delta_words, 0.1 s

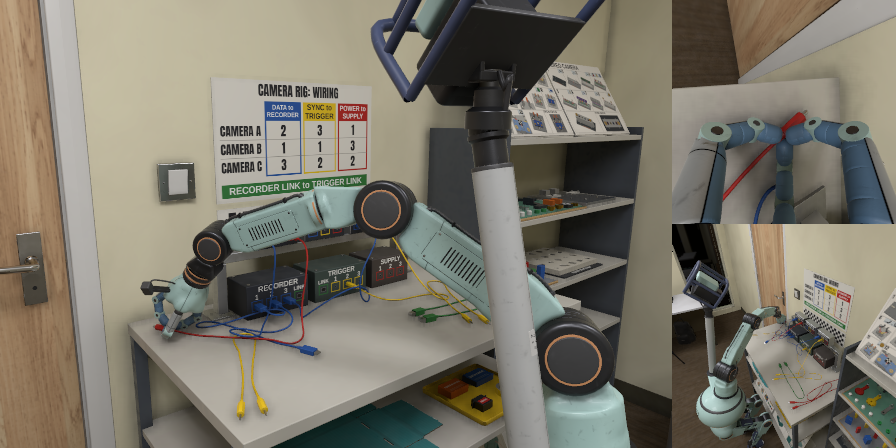R -366 440 1035, -52 82 23, -3 -28 96, 6, tips 0 -11 132, 10 5 130, -8 6 133. Base. Camera 1296, 0 20 98, 100 0 0

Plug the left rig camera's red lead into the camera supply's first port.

R right 0 tipaway 0 close 6t500504497i495498499m505496495 B500500500
